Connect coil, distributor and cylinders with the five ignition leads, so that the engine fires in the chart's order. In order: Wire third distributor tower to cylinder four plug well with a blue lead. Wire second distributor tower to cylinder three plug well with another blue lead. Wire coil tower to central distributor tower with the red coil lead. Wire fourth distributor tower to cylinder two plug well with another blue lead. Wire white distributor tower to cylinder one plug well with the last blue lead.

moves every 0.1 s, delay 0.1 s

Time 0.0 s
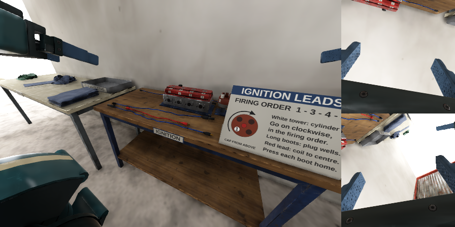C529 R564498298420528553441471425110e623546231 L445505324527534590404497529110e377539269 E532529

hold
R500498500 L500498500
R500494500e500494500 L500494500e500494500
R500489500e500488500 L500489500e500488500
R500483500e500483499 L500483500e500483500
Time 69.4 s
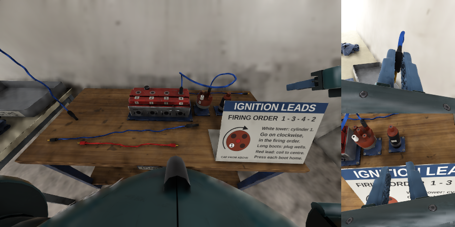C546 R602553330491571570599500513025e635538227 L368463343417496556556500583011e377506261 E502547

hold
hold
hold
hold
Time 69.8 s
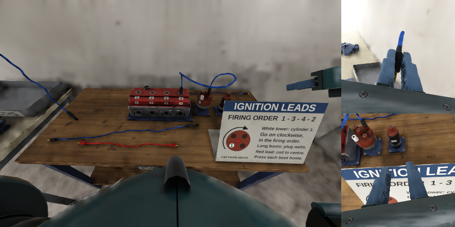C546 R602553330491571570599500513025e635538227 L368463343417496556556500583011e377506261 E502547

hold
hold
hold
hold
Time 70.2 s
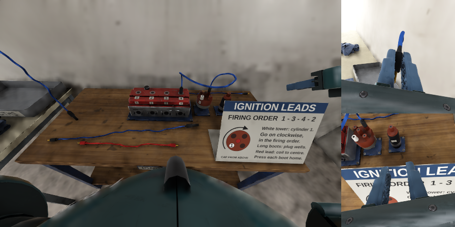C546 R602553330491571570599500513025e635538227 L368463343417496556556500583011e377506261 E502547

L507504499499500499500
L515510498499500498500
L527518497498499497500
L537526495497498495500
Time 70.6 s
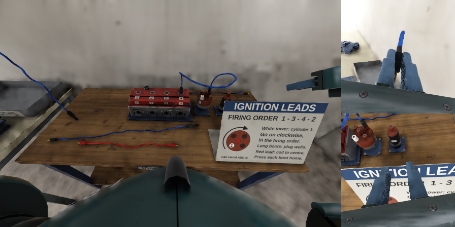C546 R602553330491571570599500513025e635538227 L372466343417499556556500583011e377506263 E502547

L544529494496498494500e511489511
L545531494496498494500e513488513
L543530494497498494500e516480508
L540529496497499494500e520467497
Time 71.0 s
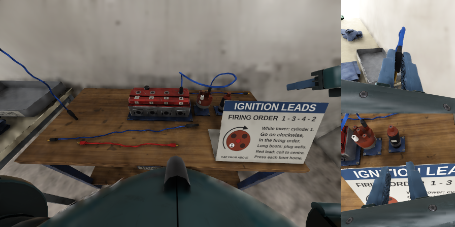C546 R602553330491571570599500512025e635538227 L391479340416508553554500584011e383500267 E502547

L540528494496499494500e527458491
L542531492496498493500e532459494
L543534492496498493500e534466500
L542535493496498493500e535473506
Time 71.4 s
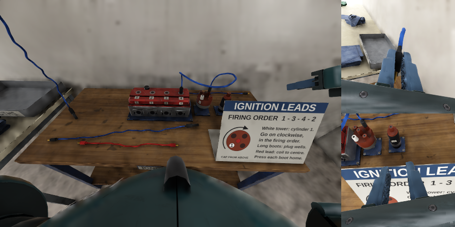C546 R602553330491571570599500512025e635538227 L408492337416518551551500586011e395484265 E502547

L542536493496498493500e534479510
L543537493496499492500e534484513
L543538492496499492500e532489516
L542538492496499492500e531494518
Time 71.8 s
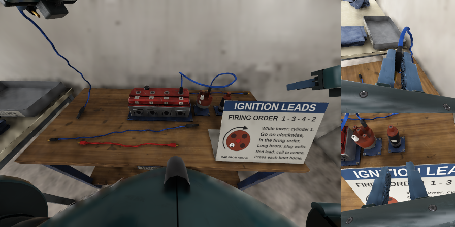C546 R602553330492571570599500512025e635538227 L427508334417530547550500587011e410476271 E502547

L540539492496499492500e534493515
L540539492496499492500e534496516
L540539492496500492500e536497515
L540540492496500492500e537499514
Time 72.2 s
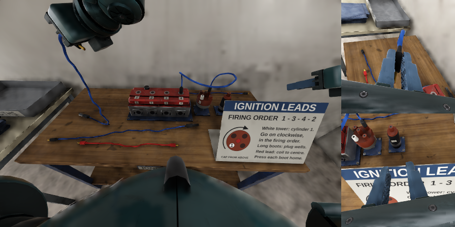C546 R602553330491571570599500512025e635538227 L444525330421542544548500588011e425475278 E502547

L540541492496499492500e535504517
L539541492496499492500e534508518
L539541492496500492500e538506512
L538541492496500492500e537508512
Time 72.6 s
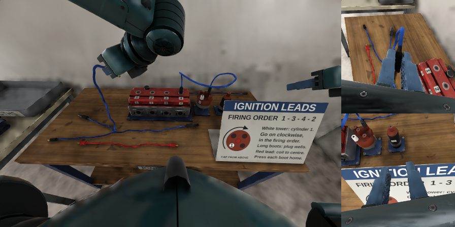C546 R602553330492571570599500512025e635538227 L461543326425554540547500588011e441477284 E502547

L537543492496499492500e532515516
L536545492496499492500
L535546493496500492500
L534546493496500491500
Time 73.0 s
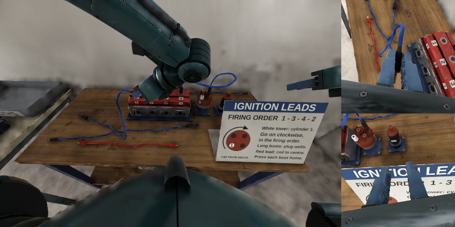C546 R602553330491571570599500512025e635538227 L477561322431564535546500589011e455485292 E502547

L532548493496500491500
L530550494496500490500e517532521
L528551495495500490500e514533519
L526552494495500490500
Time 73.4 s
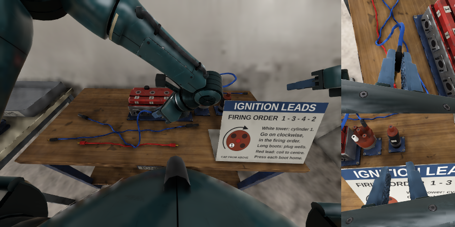C546 R602553330491571570599500512025e635538227 L491582319441575530545500589011e463498300 E502547

L524552495495500490500
L522553495495500490500e505542518
L521554496496500490500e498551520
L521555495496500489500e494560519
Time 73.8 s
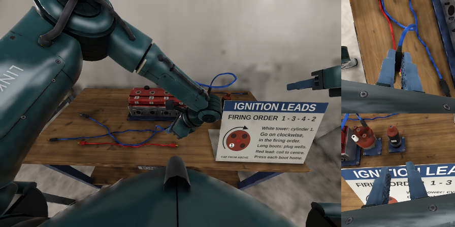C546 R602553330491571570599500513025e635538227 L501604316452584523544500590011e466516307 E502547

L520553495495500490500e493559514
L518550496496501491500e492559509
L514541497498501494500e495550503
L509532497499500497500e499542499
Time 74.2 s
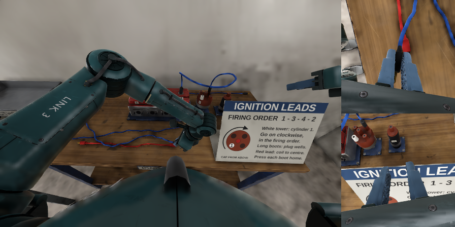C546 R602553330491571570599500513025e635538227 L510626314464592518544500590011e464540311 E502547

L507525497e500533497
L506523497e500529496
L505518498e500524496
L503512499e501519496
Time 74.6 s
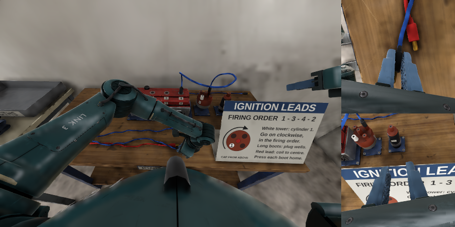C546 R602553330491571570599500512025e635538227 L513636313465592517544500590011e465553310 E502547

L501507500e498510498
L500503500
L500501500
hold
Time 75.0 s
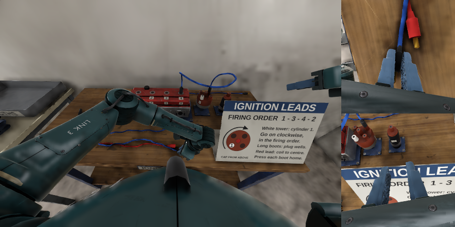C546 R602553330491571570599500513025e635538227 L513639313465592517544500590011e465556309 E502547

hold
hold
L500500500500500500529
hold
